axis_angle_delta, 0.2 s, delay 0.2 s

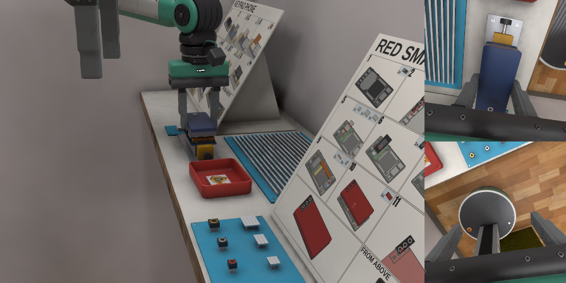R 368 -146 256, 0 0 -100, 0 -100 0, 110. L 473 243 60, 0 1 -100, -98 -19 0, 49. Camera 482 -724 356, 2 94 -33, 100 -2 0

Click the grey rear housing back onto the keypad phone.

right position: 0.0 0.0 0.0
left position: -0.1 0.0 -0.7; rotation: -0.29 -0.89 0.34 0.1; gripper: 3.9
